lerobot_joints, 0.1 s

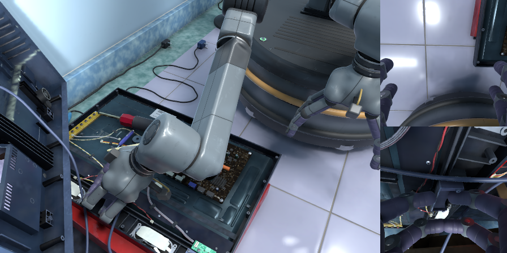R joints 31 -4 -16 43 -34 -76 10, 738 -303 89, 18 -59 -79, 96 26 3, 15, tips 21 -19 156, 22 15 156, -22 7 153, -22 -7 154. L joints -10 2 -30 123 -3 -113 118, 421 96 203, 0 0 -100, 0 -100 0, 151, tips 22 88 176, 22 -88 176, -22 -88 176, -22 88 176. Torso joints 74. Camera 976 55 666, -63 -36 -69, -51 86 2
{"right_j1.pos": 31.3, "right_j2.pos": -4.4, "right_j3.pos": -15.8, "right_j4.pos": 43.2, "right_j5.pos": -34.4, "right_j6.pos": -76.2, "right_j7.pos": 10.0, "right_grip.pos": 10, "right_thumb_x.pos": 21.3, "right_thumb_y.pos": -18.7, "right_thumb_z.pos": 156.1, "right_index_x.pos": 22.1, "right_index_y.pos": 15.4, "right_index_z.pos": 156.1, "right_middle_x.pos": -22.1, "right_middle_y.pos": 6.6, "right_middle_z.pos": 153.5, "right_ring_x.pos": -22.1, "right_ring_y.pos": -6.6, "right_ring_z.pos": 153.9, "left_j1.pos": -10.0, "left_j2.pos": 2.1, "left_j3.pos": -29.9, "left_j4.pos": 122.8, "left_j5.pos": -3.5, "left_j6.pos": -113.2, "left_j7.pos": 118.4, "left_grip.pos": 100, "left_thumb_x.pos": 22.1, "left_thumb_y.pos": 87.6, "left_thumb_z.pos": 175.9, "left_index_x.pos": 22.1, "left_index_y.pos": -87.7, "left_index_z.pos": 175.9, "left_middle_x.pos": -22.1, "left_middle_y.pos": -87.7, "left_middle_z.pos": 175.9, "left_ring_x.pos": -22.1, "left_ring_y.pos": 87.7, "left_ring_z.pos": 175.8, "t1.pos": 73.8}

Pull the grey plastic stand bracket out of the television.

{"right_j1.pos": 31.0, "right_j2.pos": -4.3, "right_j3.pos": -15.8, "right_j4.pos": 44.4, "right_j5.pos": -34.4, "right_j6.pos": -76.6, "right_j7.pos": 9.1, "right_grip.pos": 0, "right_thumb_x.pos": 21.8, "right_thumb_y.pos": -2.7, "right_thumb_z.pos": 145.9, "right_index_x.pos": 22.1, "right_index_y.pos": -7.6, "right_index_z.pos": 140.6, "right_middle_x.pos": -22.1, "right_middle_y.pos": -11.5, "right_middle_z.pos": 140.5, "right_ring_x.pos": -22.1, "right_ring_y.pos": 11.2, "right_ring_z.pos": 141.5, "left_j1.pos": -9.9, "left_j2.pos": 2.1, "left_j3.pos": -29.9, "left_j4.pos": 122.8, "left_j5.pos": -3.5, "left_j6.pos": -113.2, "left_j7.pos": 118.4, "left_grip.pos": 100, "left_thumb_x.pos": 22.1, "left_thumb_y.pos": 87.6, "left_thumb_z.pos": 175.9, "left_index_x.pos": 22.1, "left_index_y.pos": -87.7, "left_index_z.pos": 175.9, "left_middle_x.pos": -22.1, "left_middle_y.pos": -87.7, "left_middle_z.pos": 175.9, "left_ring_x.pos": -22.1, "left_ring_y.pos": 87.7, "left_ring_z.pos": 175.8, "t1.pos": 73.7}
